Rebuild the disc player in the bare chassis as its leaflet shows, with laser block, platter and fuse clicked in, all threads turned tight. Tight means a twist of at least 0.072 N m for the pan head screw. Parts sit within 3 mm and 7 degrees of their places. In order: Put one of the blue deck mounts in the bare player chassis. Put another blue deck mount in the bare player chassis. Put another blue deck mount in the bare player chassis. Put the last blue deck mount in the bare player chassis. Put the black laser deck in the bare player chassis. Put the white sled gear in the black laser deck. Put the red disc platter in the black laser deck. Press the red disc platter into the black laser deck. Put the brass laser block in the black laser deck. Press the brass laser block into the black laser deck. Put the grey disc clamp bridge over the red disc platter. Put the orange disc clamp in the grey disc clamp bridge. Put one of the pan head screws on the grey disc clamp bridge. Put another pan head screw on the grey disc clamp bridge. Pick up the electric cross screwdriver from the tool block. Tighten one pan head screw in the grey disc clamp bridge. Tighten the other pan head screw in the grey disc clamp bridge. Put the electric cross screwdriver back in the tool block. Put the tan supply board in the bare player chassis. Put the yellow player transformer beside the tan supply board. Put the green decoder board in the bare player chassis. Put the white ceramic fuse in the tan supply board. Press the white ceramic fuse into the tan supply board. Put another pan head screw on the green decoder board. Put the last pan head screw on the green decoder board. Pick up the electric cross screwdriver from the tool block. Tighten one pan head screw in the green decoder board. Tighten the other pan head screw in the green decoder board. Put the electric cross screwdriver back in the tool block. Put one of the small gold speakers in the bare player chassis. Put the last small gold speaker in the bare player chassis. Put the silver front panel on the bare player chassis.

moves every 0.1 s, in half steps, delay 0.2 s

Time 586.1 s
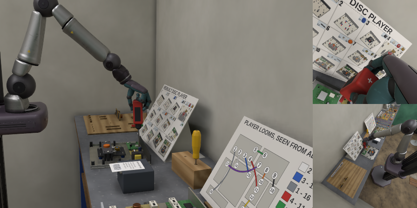C512 R481584627501600500599499516035t525519624i522571626m505568624r490543556l478542551e387475615

Rt499534489
Rt498534489i499482495
hold
Rt497534489
R498498499
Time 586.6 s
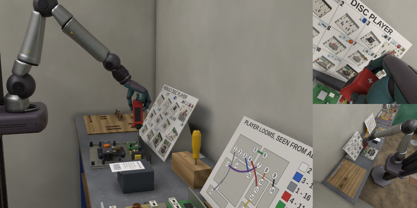C512 R481584627502600500598498518035t523519624i522571626m505568624r490543556l478542551e388475614

Rt496533489
hold
hold
R498500499499496502500t498533489
R498500499499494502500
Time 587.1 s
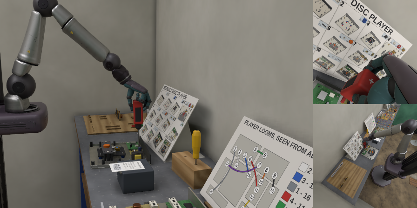C512 R481584627502600500598498518036t519520624i523571626m505570624r490543556l478542551e387475614

hold
R499500497502496501500
hold
Rt499533489i499483495m500486495
hold
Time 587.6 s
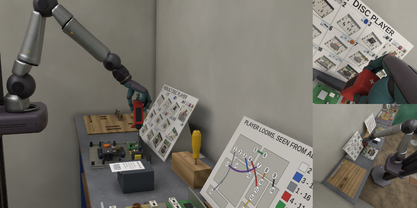C512 R481584627501600500598499520036t517520624i523571626m505570624r490543556l478542551e388475613

hold
R496500499499496502500
R496498499499494502500
R496498499500494500500t498533489
R498498499500496500500
hold
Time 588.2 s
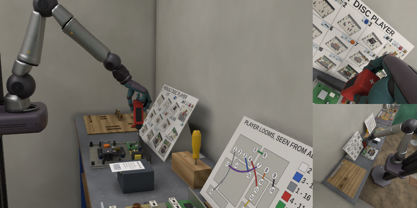C512 R481584627501600500597499523036t515520624i523570625m505571625r490543556l478542551e388475612

hold
R499490497
R497482497
R497480497
Rt504532490i499484496m500484495
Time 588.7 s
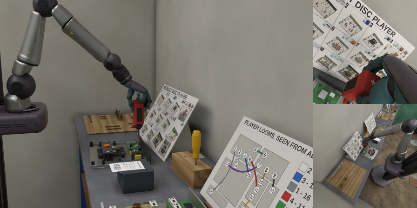C512 R481584627501600500597499523036t512520624i523570625m506572625r490543556l478542551e388475611

hold
R500496500
hold
Rt506532490m499483494
R499500497500502500500
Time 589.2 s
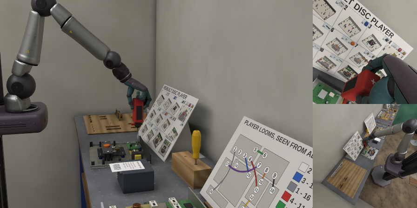C512 R481582627501600500597499523036t512520624i524570625m506572625r490543556l478542551e387475612

R499504497500506500500
R499508497500508500500
R498510499500510500500
R498508499500510500500
hold
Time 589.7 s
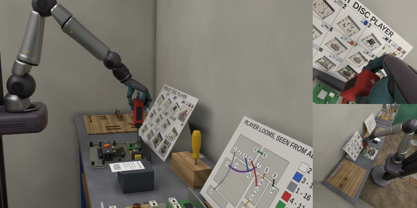C512 R481584627501600500598499520036t514520624i524570626m506572625r490543556l478542551e387475613

hold
R497498497
Rt505533489i497483495
hold
hold
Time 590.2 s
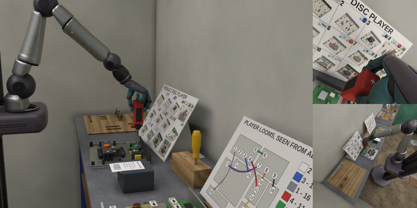C512 R481585627501600500599499517036t514520624i524570626m506572625r490543556l478542551e388475615

R498498499500496500500
R498498499500494500500
hold
hold
hold
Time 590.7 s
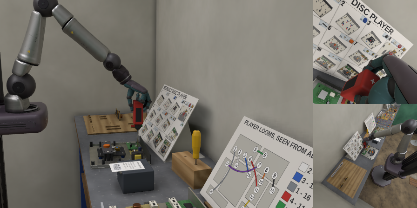C512 R481585627501600500598499519036t515520624i523571626m506571625r490543556l478542551e388475613

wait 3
R498500499
hold
hold
R499490497
R500482494502504501500
R503478490503508499500
R506480487503512499500
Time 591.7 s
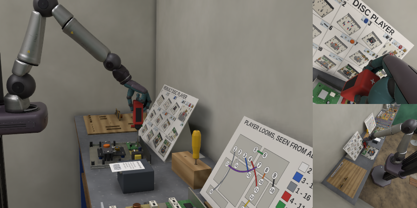C512 R481584627500600500598500519036t515520624i523571626m506571625r490543556l478542551e387475613

R505488489503510499500
hold
hold
hold
hold
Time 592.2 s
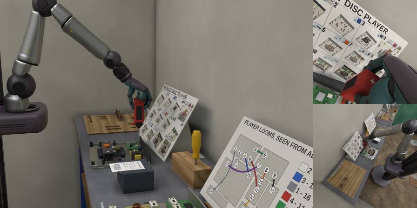C512 R482582626501600502599499513036t515520624i523571626m506571625r490543556l478542551e386475614

R501500498
R501504498
R501508498
R501510498
R499510497
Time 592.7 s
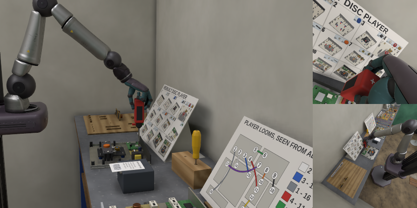C512 R483583626501600502599499514036t515520624i523571626m506571625r490543556l478542551e387475614

R499510497t502533489
R499512497
R496514499
hold
hold
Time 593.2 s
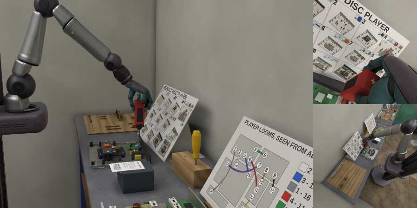C512 R483584625502600502599498513036t513520624i523570625m506571625r490543556l478542551e389476614

hold
hold
hold
Rt507533490i499484496
hold
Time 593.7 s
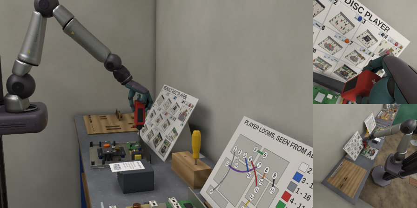C512 R483585626502600502599498514036t510520624i524569625m506572625r490543556l478542551e389476614

Rt511533490i498485496m499482494
Rt514533490
Rt517533490i497488497m497481493
Rt519534490
Rt521534489m497480493
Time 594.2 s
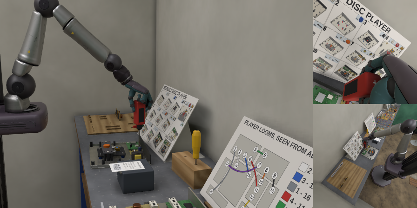C512 R483585626502600502599498515035t504520623i525567625m508573625r490543556l478542551e389476613

R497510495499498502500
R497510495499484502500t522535489
R497508497499466502500
R497504497500446500500t523535488i498487496e523512419
R496500499500434500500
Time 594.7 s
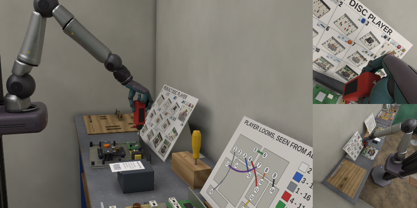C512 R483585626501600502596498528036t509519624i524568625m507572625r490543556l478542551e390476608

R496498501502438501500t518535488m498482494
R497498503503452499500
R495498503503472499500t509534488i497483495m499485494
R496498501t506534489m500487495
Rt503534489i498482495
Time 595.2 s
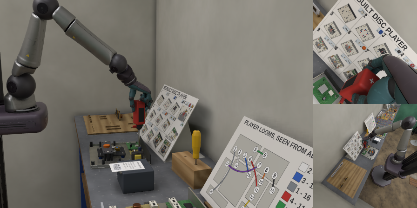C512 R483585626501600502581498559035t523519624i523571625m504569625r490543556l478542551e394479595

hold
Rt501534489
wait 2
Rt500533489
hold
Rt499533489
R498498499500500500500
Rt498533489
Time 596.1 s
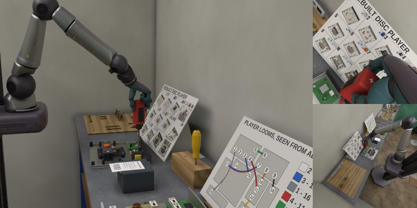C512 R483585626501600502580498560035t521519624i523571626m504569625r490543556l478542551e394479594

hold
hold
R498488499t498533489i499483495m501487495
R498482499
R498480499
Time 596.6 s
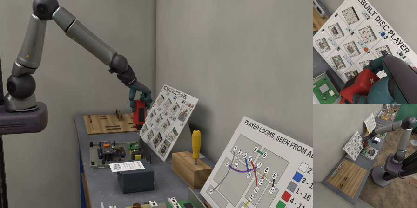C512 R483584626501600502580498560036t518520624i523571626m505570625r490543556l478542551e394479594

hold
hold
hold
hold
Rt500532490m500484495
hold
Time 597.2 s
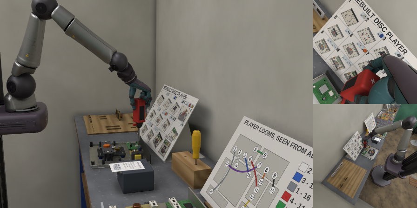C512 R483582626501600502580498560036t516520624i523571626m506571625r490543556l478542551e393478595

R498496499
hold
hold
R498482499
R499466497
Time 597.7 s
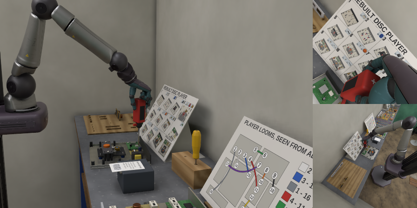C512 R483582626501600502580498560036t513520624i523570625m506572626r490543556l478542551e393478595

R504446489500504500500t504532490i499484496m499483494
R512432474500508500500
R537426442498514499500
R559426412498518499500
R580438385498520499500
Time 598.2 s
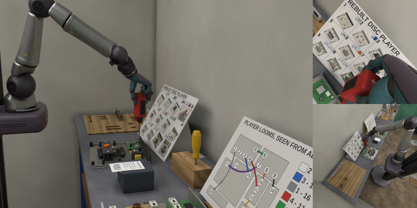C512 R486571621501600502583498556036t514520624i524570626m506572626r490543556l478542551e388476597

R591452369500520500500
R597468363501518498500
R602478362501518498500
R606488363499518497500
R607496366499518497500
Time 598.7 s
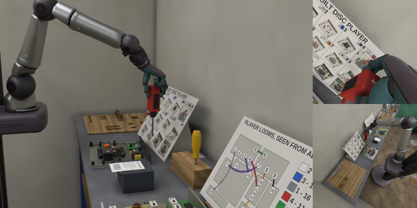C512 R503564598501600502589498546036t514520624i524570626m506572626r490543556l478542551e398481591

R606504374499518497500t505533490
R602510383499518497500
R589514402499516497500
R571516426498514499500
R548518454
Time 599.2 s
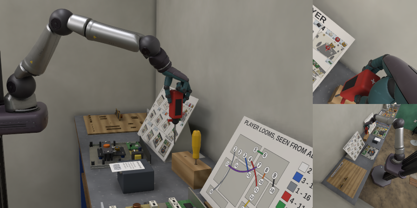C512 R526565571502600501594498534036t515520624i524570626m506571626r490543556l478542551e415496583

R527518475
R509512490499502497500
hold
R498498499
R497496501
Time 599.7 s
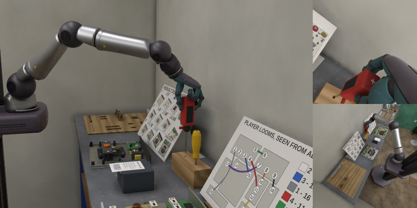C512 R531569566502600501595497531036t515520624i524570626m506571626r490543556l478542551e421504580

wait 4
R497494503
hold
hold
R495504503
R493512502
